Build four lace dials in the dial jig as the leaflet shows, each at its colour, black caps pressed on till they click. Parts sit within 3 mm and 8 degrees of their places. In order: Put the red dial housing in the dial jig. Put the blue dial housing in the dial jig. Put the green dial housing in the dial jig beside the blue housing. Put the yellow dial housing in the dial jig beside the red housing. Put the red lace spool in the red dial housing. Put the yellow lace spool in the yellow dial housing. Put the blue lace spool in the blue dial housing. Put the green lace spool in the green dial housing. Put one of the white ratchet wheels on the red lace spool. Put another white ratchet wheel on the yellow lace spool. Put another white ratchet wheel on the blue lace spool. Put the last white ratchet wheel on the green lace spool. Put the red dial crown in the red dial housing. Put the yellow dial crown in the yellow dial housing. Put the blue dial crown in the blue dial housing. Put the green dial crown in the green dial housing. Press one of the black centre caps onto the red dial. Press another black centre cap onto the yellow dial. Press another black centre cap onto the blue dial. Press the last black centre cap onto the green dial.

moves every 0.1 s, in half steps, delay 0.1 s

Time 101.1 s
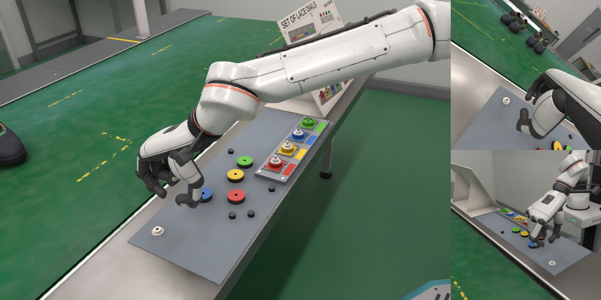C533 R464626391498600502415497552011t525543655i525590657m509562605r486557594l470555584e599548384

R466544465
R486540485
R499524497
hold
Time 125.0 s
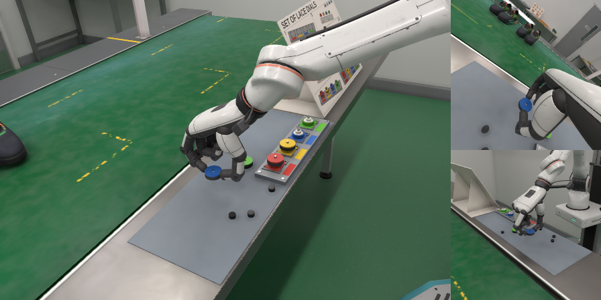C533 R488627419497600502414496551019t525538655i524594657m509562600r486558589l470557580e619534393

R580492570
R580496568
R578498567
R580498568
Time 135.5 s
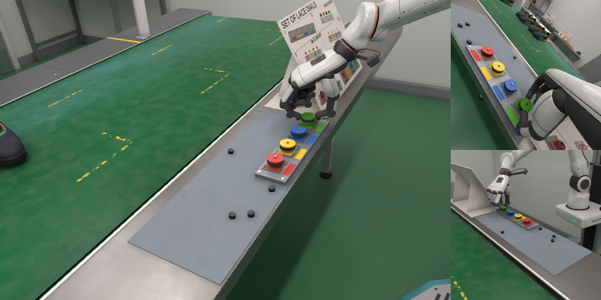C533 R549632481497600500400496505019t524537654i524594656m509561601r486558590l470556581e643528410

R503504499
hold
hold
hold
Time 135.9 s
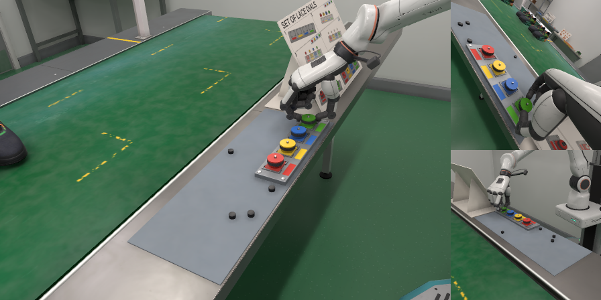C533 R549632481496600500400496505019t524537654i524594656m509561601r486558590l470556581e643528410

hold
R502496501t500501500i500499500
R502494501t500499500i500501500
R503490499t500498500i500502500
R501486498t500497500i500503500
R499480497t499496500i499505500m500500501
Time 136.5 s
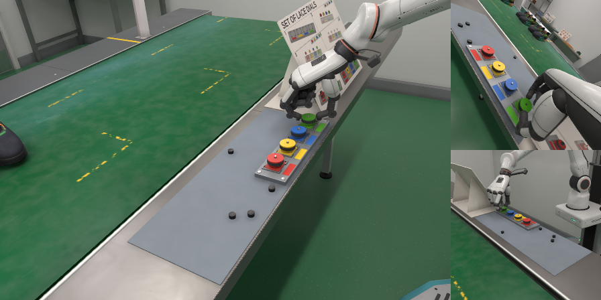C533 R549631481496600500400496505022t524536654i524596656m509561601r486558590l470556581e644527410

R491476495500502500500m500500503r500499502l500500502
R479474488500506500500m500500504r500500503
R450478474500512500500r500500503l500500503
R422486463501520498500r500500502
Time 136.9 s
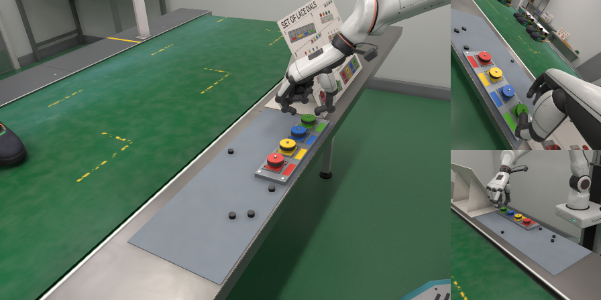C533 R543626479497600500401497510027t523533654i523600657m509561604r486558592l469556583e643527408

R407492455499524497500m500500501
R404494452500524500500
R404496452502522501500
R404498452502522501500
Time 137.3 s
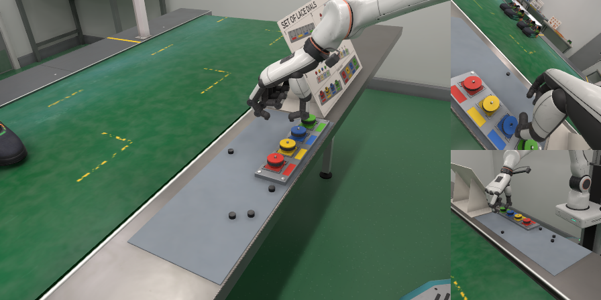C533 R523625469499600500404499528027t523532654i523600657m509561605r486557593l469556584e636528406

R404502452500524500500
R402506452500524500500r500500501
R411518457501522503500
R426530462501520503500
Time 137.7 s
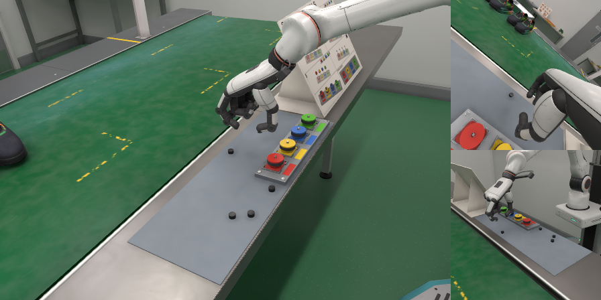C533 R502627459500600500410501544027t523532654i523600657m509561605r486557594l469556584e624533406

R452538475501516503500
R475540487502510501500
R495526496
hold
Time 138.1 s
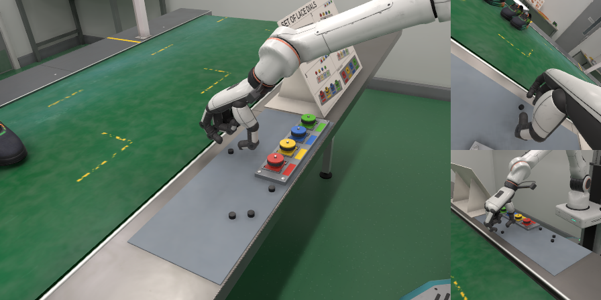C533 R495635455501600500414501551027t523532654i523600657m509561605r486557594l469556584e618536406

R503498499499500502500
hold
hold
R502504501t501505501i501497500
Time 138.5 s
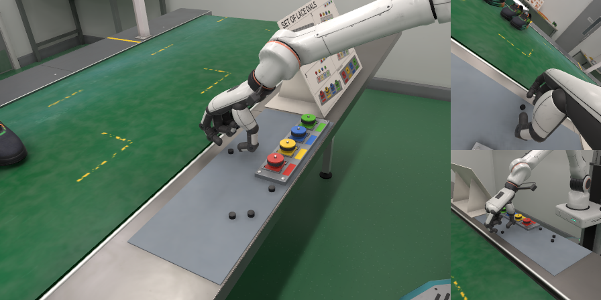C533 R495635455500600500414500551027t523532654i523600657m509561605r486557594l469556584e617536406

R502510501t501507501i501495500
R502510501t501506500i501495500
R502506501t500504500i500495500
Ri500495500
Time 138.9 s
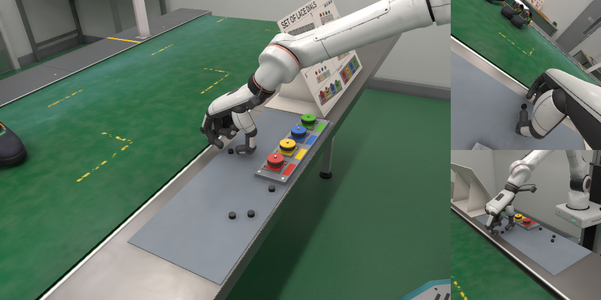C533 R495637455500600500414500551018t524539655i524595657m509561605r486557594l469556584e616537406

Ri500495500
Rt501502500i501495500
Rt501503500i501495500
Rt500503500i500495500
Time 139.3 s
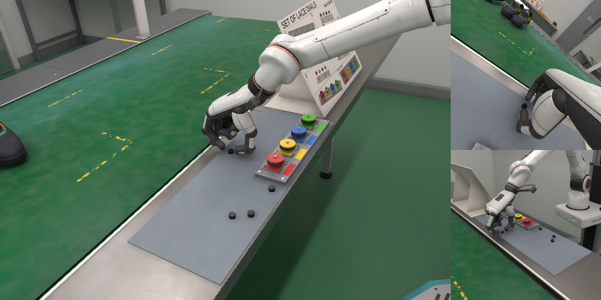C533 R495637455500600500414500551012t524542655i525589657m509561605r486557594l469556584e616537406

Rt500503500i500495500
Rt500503500i501494500
Rt500504500i501494500m500501501
Rt500504500i501494500
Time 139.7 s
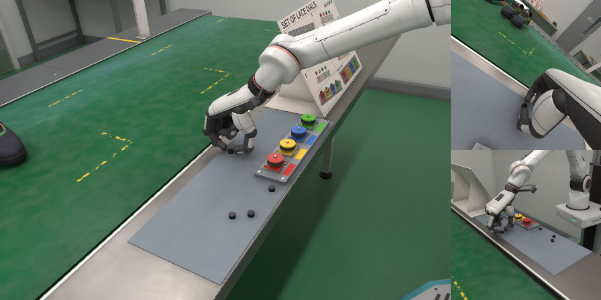C533 R495637455500600500414500551005t525546655i526583657m509561605r486557594l469556584e616537406

Rt500504500i500494500
Rt500504499i500494499
Rt500504499i501494499
Rt500501499i500498499
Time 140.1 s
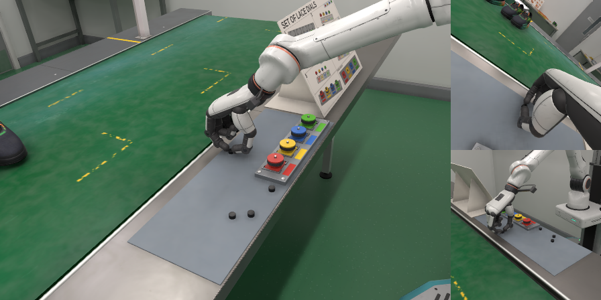C533 R495637455500600500414500551000t524549655i526578657m509562606r486557594l469556584e616537406

Rt501503498i501496498m500500497r500500497l501500498
Rt501505497i501496497m500499495r500500496l501501496
R502498501t501506498i501495498r500500496
R502492501m500500495r500500496l501501496
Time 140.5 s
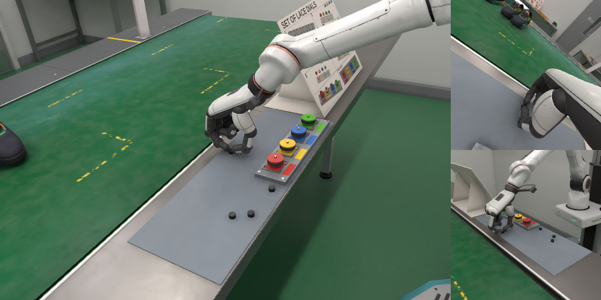C533 R495637455500600500414500551000t525548655i527577657m509561601r486557590l470557581e616537406

R503484499m500500495r500500496l500501497
R506466496r500500496l500501497
R513450492i501495497m500500496r500501496l500501497
R533446478m500500496r500501496l500501497
